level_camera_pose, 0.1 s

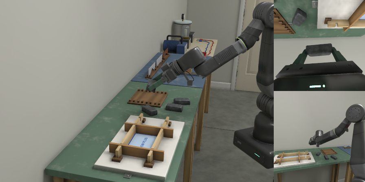R 76 488 1385, -78 61 13, -16 1 -99, 84. Base. Camera 673, 0 35 94, 100 -1 0
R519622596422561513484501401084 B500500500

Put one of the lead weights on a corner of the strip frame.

R513620584420558517480500402074
